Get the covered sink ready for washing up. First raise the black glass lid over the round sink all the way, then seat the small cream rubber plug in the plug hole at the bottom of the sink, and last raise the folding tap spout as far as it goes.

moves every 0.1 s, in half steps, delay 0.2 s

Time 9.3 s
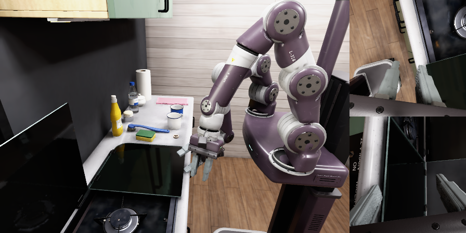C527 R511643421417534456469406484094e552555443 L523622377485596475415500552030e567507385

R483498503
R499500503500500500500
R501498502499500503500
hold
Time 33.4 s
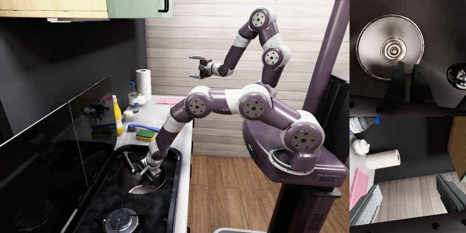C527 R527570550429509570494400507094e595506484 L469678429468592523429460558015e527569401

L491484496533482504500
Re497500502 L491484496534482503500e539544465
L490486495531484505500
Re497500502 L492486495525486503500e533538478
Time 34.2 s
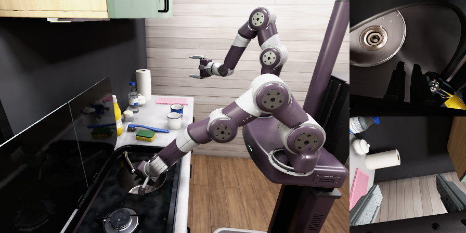C527 R527570550429508570494400506094e595506484 L464672428455575549423440520015e541582390

hold
hold
L494486501
L486472504
L487458506
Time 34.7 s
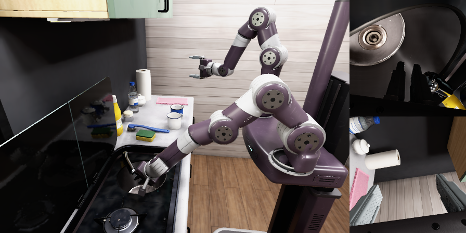C527 R527570550429509570494400507094e595506484 L464672428455575549423440520015e541582390

L492444507e505468501
Re500498500 L491434512e509462504
L488434519
L484440528
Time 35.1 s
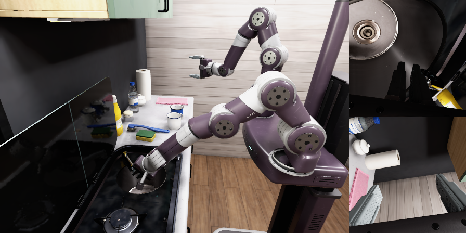C527 R527569549429508570495400506094e595505485 L463661429455575548422440520012e542574390

L480442533e500472512
L478446537e499478514
Re498498501 L478450534e493474516
Re500500500 L479454536e488472519
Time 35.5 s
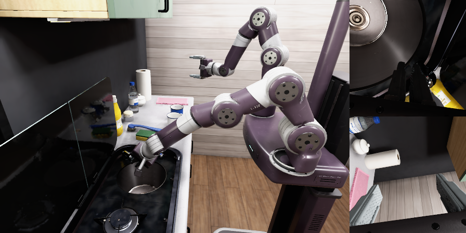C527 R528570550429508570495400507094e595506485 L460650434455575549423440521013e542567392

Re503502498 L481460535e488476519
L487474524e493488511
R502498499 Le498498504
hold
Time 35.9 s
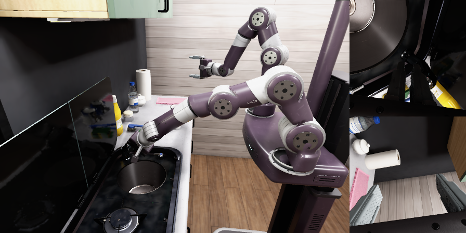C527 R527570550429509570494400507094e595506484 L457642441455575549423440521014e540563395

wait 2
L498496501
L496494505501498502500
L494492506
L494492506
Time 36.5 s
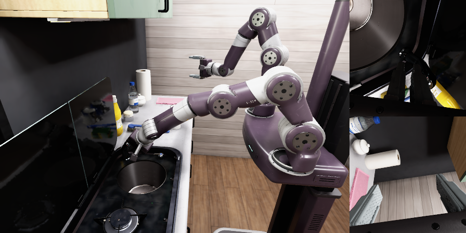C527 R527570550429509570494400507094e595506484 L457642441455575549423440521014e540563396

L494492506
L492492507
L493492509
L495492508
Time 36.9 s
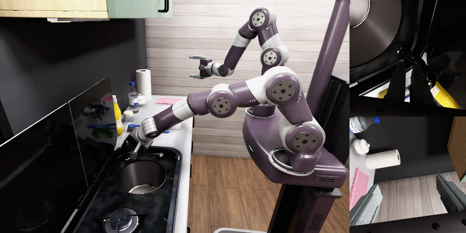C527 R527570550429509570494400507094e595506484 L456640443454574549423439520014e539562397

L494492506
L495490508
L495490508
L502498499500500500500
